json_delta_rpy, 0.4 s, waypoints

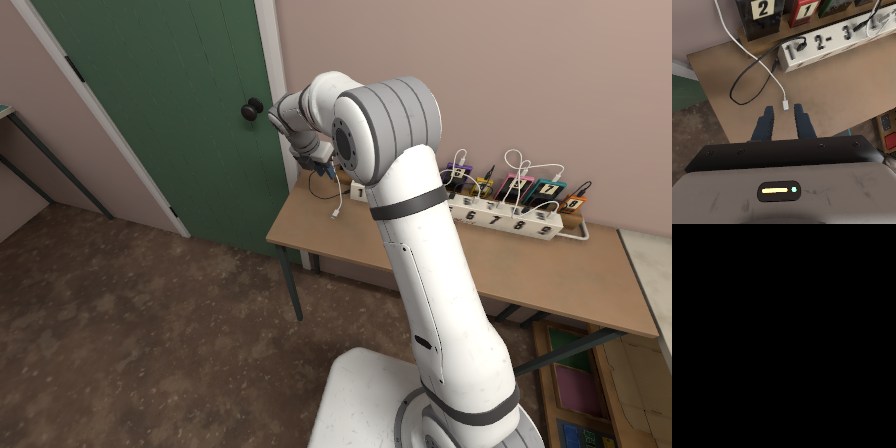R 574 382 166, 30 -27 -92, -26 -95 19, 29. Base. Camera -4 173 705, 59 19 -78, 30 -95 0

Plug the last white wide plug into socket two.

{"arm": {"position": {"x": -5.2, "y": 5.4, "z": -10.7}, "rotation": {"roll": 1.3, "pitch": 5.8, "yaw": -1.6}}, "base": {"forward": 0.2, "left": 0.0, "turn_left": 0.0}}
